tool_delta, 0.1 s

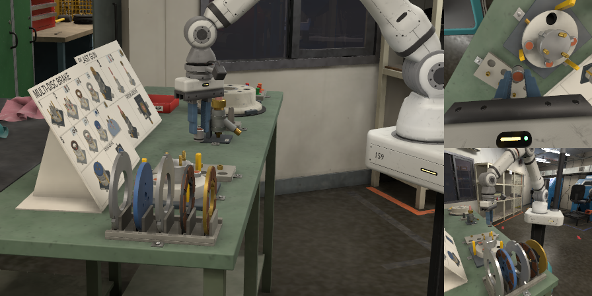R -48 400 1701, 0 100 1, -80 0 -60, 22. Base. Camera 545, 0 25 97, 100 -2 0

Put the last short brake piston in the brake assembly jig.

R542540490500500500478 B500500500
